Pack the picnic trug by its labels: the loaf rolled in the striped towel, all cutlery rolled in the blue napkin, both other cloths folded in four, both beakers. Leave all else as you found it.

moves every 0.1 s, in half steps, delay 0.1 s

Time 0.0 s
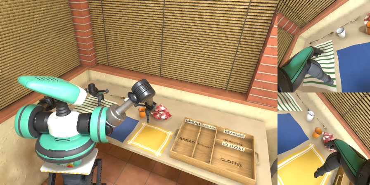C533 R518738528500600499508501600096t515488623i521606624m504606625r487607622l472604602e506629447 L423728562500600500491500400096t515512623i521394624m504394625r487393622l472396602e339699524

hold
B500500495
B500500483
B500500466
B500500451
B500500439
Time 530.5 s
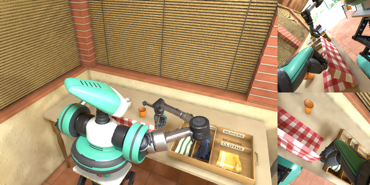C533 R532735497485594468541535584000t513538625i521549625m504550626r487547622l472549609e574665420 L452734536526596487414529542000t512463625i521451625m504452625r487453621l472451610e368729502

R514512528498500502500 L514512528502500502500
R514512527498500502500 L514512527
R514514527 L514514527
R512516526498500502500 L512516526502500502500
R512518524 L512518524
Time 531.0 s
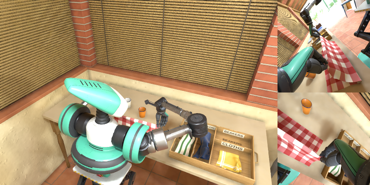C533 R535738505483592466540538583000t513538625i521549625m504550626r487547622l472549609e573666426 L456738543524596487414527543000t512463625i521451625m504452625r487453621l472451610e373729506

R512520524498500500500 L513518522502500502500
R513522522498500500500 L513520522504498503500
R511522522498500502500 L511522522
R511522522498500502500e495502521 L511522522502500502500
R511522522498500502500e492500525 L511522522502500502500
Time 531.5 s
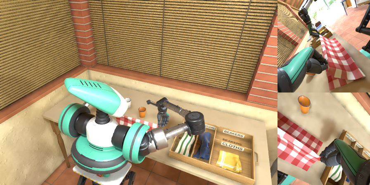C533 R538744511482591464539541582000t513538625i521549625m504550626r487547622l472549609e572668432 L459744549522597489413525543000t512463625i521451625m504452625r487453621l472451610e378729509

R511522522 L511522520502500502500
R513524522498500502500 L511524522502500502500
R511522522498500502500 L511522522503500505500
R511524522 L511522520
R509524520498500500500 L511522518502500502500
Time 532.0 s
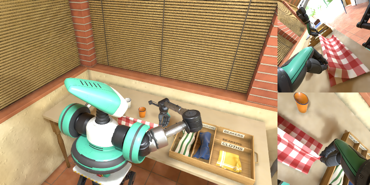C533 R541751517481590461539543581000t513538625i521549625m504550626r487547622l472549609e570670438 L461750555520598490412522543000t512463625i521451625m504452625r487453621l472451610e383729511

R509526518 L509524518502500502500
R509526518 L509526518503500505500
R510528516 L508528513503500505500
R506528513 L508528513503500505500
R504530511500500500500 L506530511503500505500
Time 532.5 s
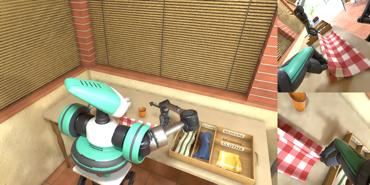C533 R543758521481590461539544581000t513538625i521549625m504550626r487547622l472549609e569674443 L464758559516598492412518544000t512463625i521451625m504452625r487453621l472451610e387729513

R506530511 L506530511503500507500
R506530511 L506530511503500507500
R507528509 L506528511503500505500
R505528509 L505526509503498505500
R503524509e494508511 L505522507
